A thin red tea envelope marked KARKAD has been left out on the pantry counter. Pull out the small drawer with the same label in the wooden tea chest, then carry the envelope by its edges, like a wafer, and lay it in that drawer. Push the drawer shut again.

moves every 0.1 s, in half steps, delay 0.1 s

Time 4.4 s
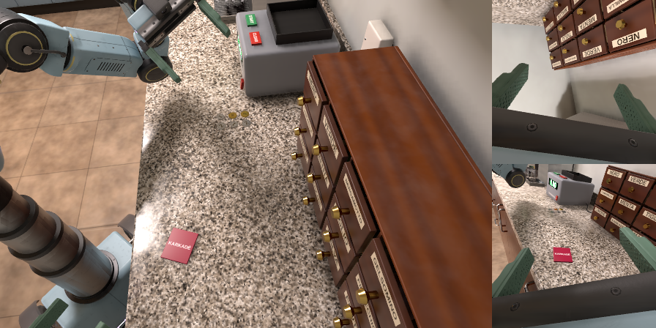C553 R435621277545511589582456464110e343641249 L476588376567542438575463555110e428633438

hold
L495500492499510525500
L486496482497526563500
L478490474493532590500
L474484467491528602500
L475482458484520603500
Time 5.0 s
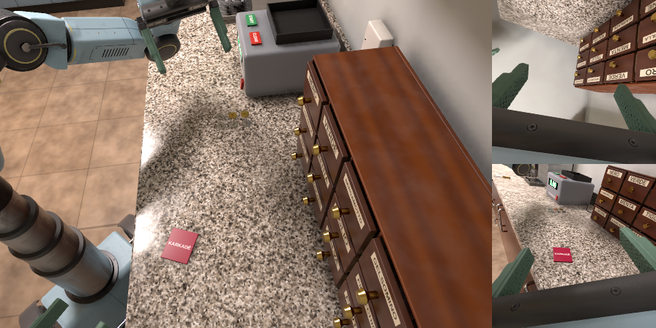C553 R435621277545511589582456464110e343641249 L472587372528563427591507541110e436620442

L481482450476512602500
L491488439468504601500
L501492432463496602500
L511498427461488601500
L520506426464482600500
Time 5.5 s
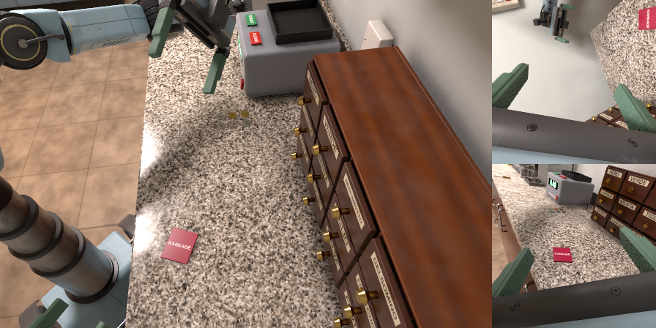C553 R435621277545511589582456464110e343641249 L470583354468530410535592518110e441611441

L528516427467474597500
L537526431470466595500
L543534437472460594500
L549542446475454593500
L551552457477452594500
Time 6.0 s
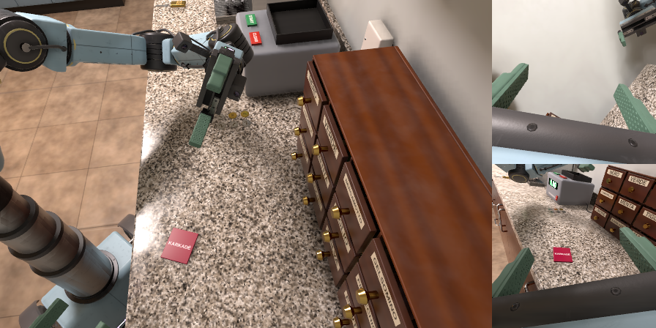C553 R435621277545511589582456464110e343641249 L480590337490485402455589491110e436627437

L551560468477452594500
L550566476477454594500
L550572483479454593460
L551578490484452592500
L552584499491448591500e555434496
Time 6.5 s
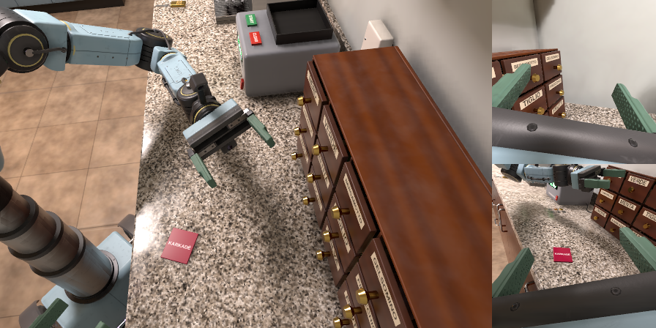C553 R435621277545511589582456464110e343641249 L494607330549482415417520448098e430628441

L550588509503442587500e555456474
L547594518516440586500
L541592527527436581500
L535588531533434575500
L532572534542432563500
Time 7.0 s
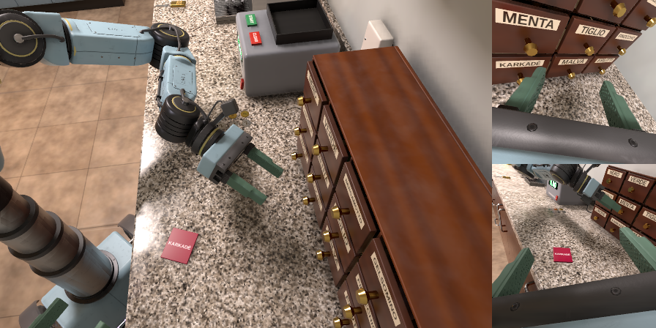C553 R435621278545511589582456464110e343641249 L508633335580547463471476407070e446622426

L530554539550428549500
L518532531542444531500
L505512515520474514500
hold
hold
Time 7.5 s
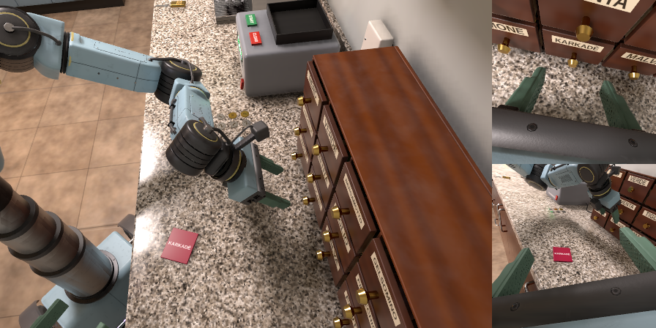C553 R435621277545511589582456464110e343641249 L511641341570571508511500401070e453625404

L503504499500500500466
L515518501
L528534504500498500500
L541552505e497504501
L548560503
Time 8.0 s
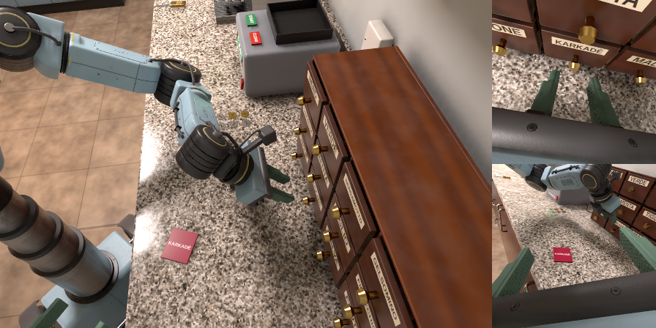C553 R435621278545511589582456464110e343641249 L517648341570571509512500401036e452626404

L543550506
L533540504
L526530504
L523524502
L515514501
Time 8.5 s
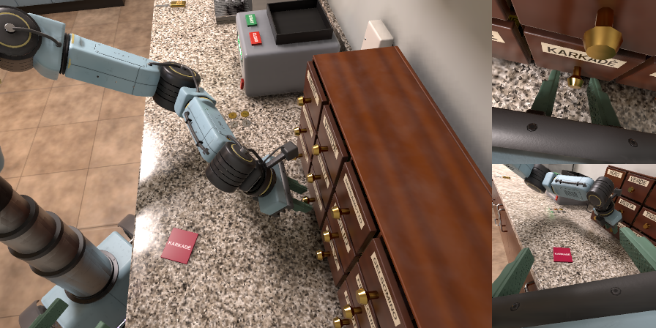C553 R435621277545511589582456464110e343641249 L526658342570571509513500401036e452628402

hold
L500498500
hold
L500500500500498500464
L500500500
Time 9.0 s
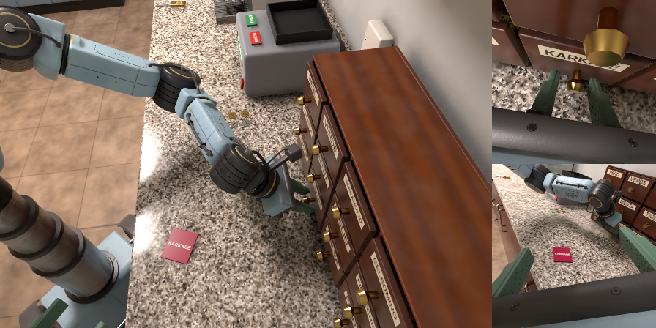C553 R435621277545511589582456464110e343641249 L527659343570571509513500401036e452628402

hold
hold
L497500503
L485500501
L467500498
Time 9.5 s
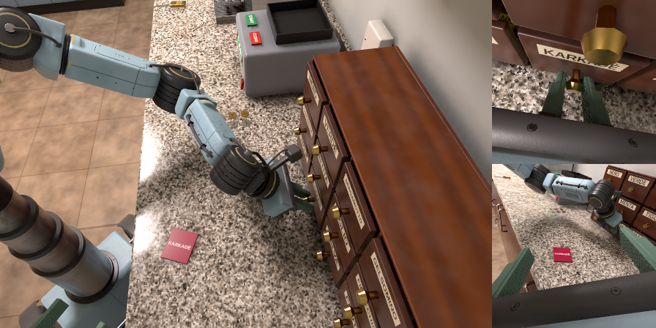C553 R436622277545511589582456464110e343641249 L526659342570571509513500401021e451628402

L448500497
L434500494
L427500494500500500500
L427500494
L429500494
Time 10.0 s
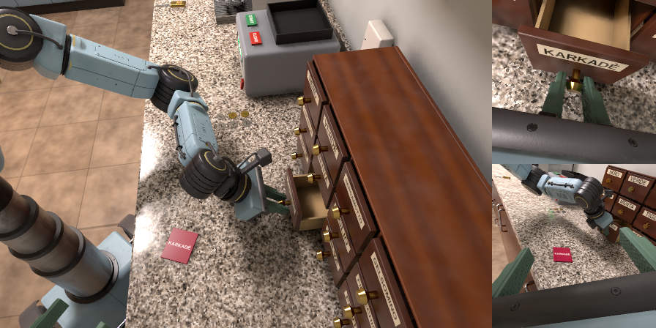C553 R435622277545511589582456464110e343641249 L511659340570571509513500401021e449631405

L434500494e493508508
L446500496
L460498498
L477498500
hold
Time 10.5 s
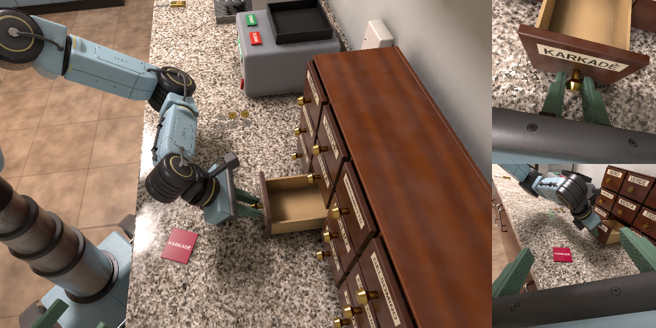C553 R436622277545511589582456464110e343641249 L498659339570570509513500401021e447634406

hold
hold
L499498502500500500511
hold
hold
L500502500
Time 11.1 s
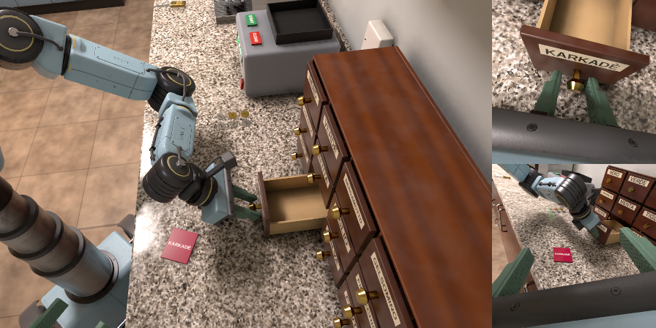C553 R435621278545511589582456464110e343641249 L497658339570570509513500401032e447634406

L490492498500502500539
L470474495
L450464489501510503500
L443470482500528504500
L448482480500546504500
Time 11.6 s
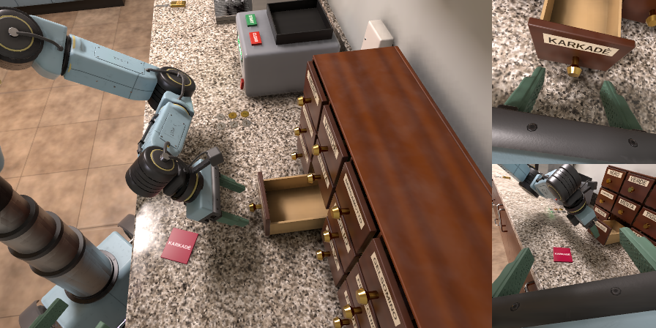C553 R435621277545511589582456464110e343641249 L488652336570571502503500400071e447633407

L458494482500558506500
L466498483502562507500
L469500481502564507500e503456565
L468500483502566507500
L465502484503566508500
